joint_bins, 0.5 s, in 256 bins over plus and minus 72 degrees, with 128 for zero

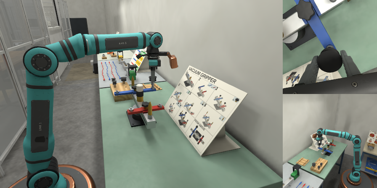R joints 10 8 83 0 89 31, 728 -112 188, 0 0 -100, 64 77 0, 48. Camera 89 -813 513, 56 72 -41, 78 -62 -2

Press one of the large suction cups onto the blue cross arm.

128 128 130 128 126 128 90
